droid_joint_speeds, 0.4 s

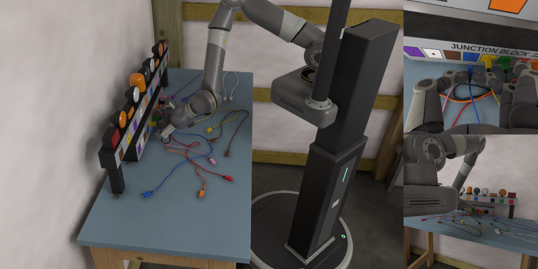R joints -27 60 35 119 45 -65 64, 447 506 899, 60 50 -62, 69 -72 9, 6, tips 0 -17 158, 30 94 176, 0 12 160, -30 96 175. Torso joints 860. Base. Camera -620 1118 1778, 63 -50 -60, -62 -78 0

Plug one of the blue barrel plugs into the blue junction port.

[-0.02, 0.02, -0.01, -0.04, 0.02, -0.01, 0.00, 1.00, 0.000, 0.000, 0.000, 0.000, 0.000, 0.000, 0.000, 0.000, 0.000, 0.000, 0.000, 0.000, 0.000, 0.000, 0.000, 0.000]
